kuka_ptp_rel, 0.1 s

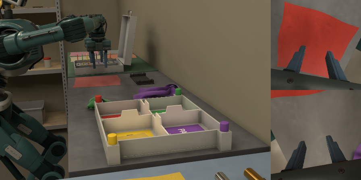R joints 103 31 -92 104 101 -91 -18, 429 -91 129, 1 1 -100, 100 1 1, 44. L joints 100 32 -90 104 100 -94 -17, 426 97 125, -1 0 -100, -100 0 1, 44. Torso joints 307. Base. Camera 306 -1626 401, 18 95 -25, 98 -19 -4

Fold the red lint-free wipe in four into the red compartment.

R: PTP_REL {A1 -0.01, A2 -0.06, A3 -0.01, A4 -0.07, A5 0.00, A6 -0.01, A7 -0.02}
L: PTP_REL {A1 -0.02, A2 0.03, A3 -0.01, A4 -0.03, A5 -0.01, A6 0.01, A7 -0.06}
SET_base({forward -0.2, left 16.2, turn_left 0.00})
